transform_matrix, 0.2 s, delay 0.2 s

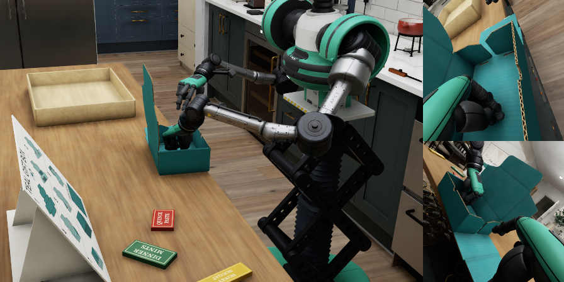R 394 -211 928, 36 28 -89, 65 61 45, 96, tips 15 -12 123, 24 102 126, 6 107 125, -10 40 66, -22 39 60. L 493 36 863, -2 2 -100, -31 95 2, 0, tips 15 -59 118, 22 -41 121, 5 -40 118, -10 -43 56, -22 -42 51. Base. Camera 930 1478 1552, -32 -87 -39, -94 34 2
right matrix: -0.674 0.647 0.357 0.394 0.738 0.615 0.278 -0.211 -0.039 0.451 -0.892 0.928; gripper: 0.096; thumb: 0.015 -0.012 0.123; index: 0.024 0.102 0.126; middle: 0.006 0.107 0.125; ring: -0.010 0.040 0.066; little: -0.022 0.039 0.060
left matrix: -0.949 -0.314 -0.019 0.493 -0.314 0.949 0.019 0.036 0.012 0.024 -1.000 0.863; gripper: 0.000; thumb: 0.015 -0.059 0.118; index: 0.022 -0.041 0.121; middle: 0.005 -0.040 0.118; ring: -0.010 -0.043 0.056; little: -0.022 -0.042 0.051
base: 0.000 0.000 0.000

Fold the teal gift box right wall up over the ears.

right matrix: -0.524 0.615 0.589 0.362 0.852 0.382 0.359 -0.236 -0.005 0.690 -0.724 0.875; thumb: 0.015 -0.013 0.123; index: 0.023 0.106 0.124; little: -0.021 0.039 0.060
left matrix: -0.950 -0.313 -0.026 0.491 -0.313 0.949 0.025 0.038 0.016 0.032 -0.999 0.856; thumb: 0.015 -0.055 0.122; index: 0.023 -0.045 0.122; middle: 0.005 -0.048 0.122; ring: -0.010 -0.044 0.054; little: -0.022 -0.043 0.049
